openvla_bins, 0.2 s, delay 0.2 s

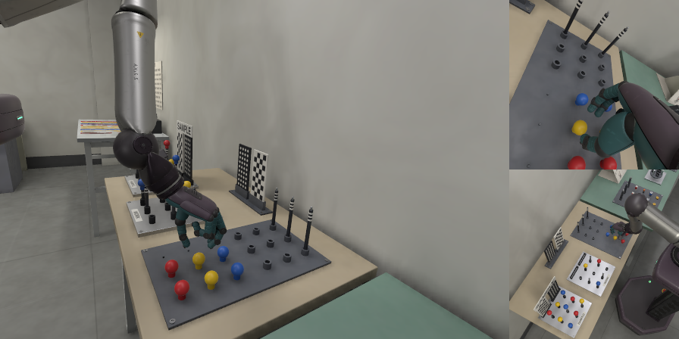R -122 157 564, -7 96 27, 97 1 23, 36, tips 15 21 125, 24 73 126, 6 73 126, -9 40 66, -21 39 59. Base. Camera 1208, 8 -96 -27

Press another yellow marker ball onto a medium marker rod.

126 145 132 128 128 128 92 128 130 128 128 126 128 128 127 128 128 128 128 128 128 128 128 128 128
